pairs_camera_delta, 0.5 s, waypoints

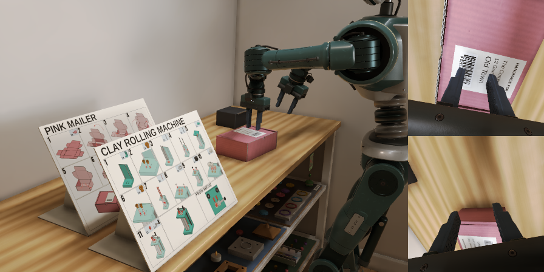R 334 -118 1788, -28 82 50, 72 52 -45, 50. L 197 -41 1713, -4 95 31, -77 -22 59, 34. Base. Camera 570, 2 -95 -30

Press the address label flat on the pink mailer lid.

R: position x=+0 y=+0 z=-1 rotation rx=+0.1 ry=+0.0 rz=+0.1 | L: position x=-17 y=-105 z=-46 rotation rx=+0.1 ry=+0.3 rz=-0.6 grip=+16 | base forward=+0 left=+0 turn_left=+0.0
